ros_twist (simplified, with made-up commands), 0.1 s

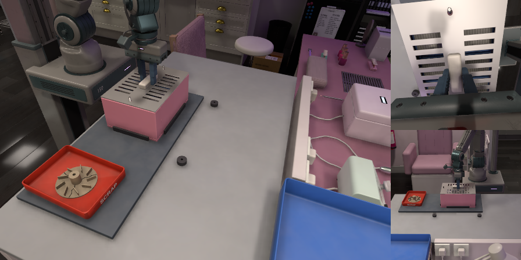R 445 -157 1000, -1 0 -100, -100 1 1, 23. Base. Camera 803 -760 1399, -24 72 -65, 94 35 5

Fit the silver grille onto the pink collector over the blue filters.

twist: {linear: {x: 0.000, y: 0.000, z: 0.000}, angular: {x: 0.00, y: 0.00, z: 0.00}}
gripper: {position: 0.040}
cmd_vel: {linear: {x: 0.000, y: 0.000}, angular: {z: 0.00}}
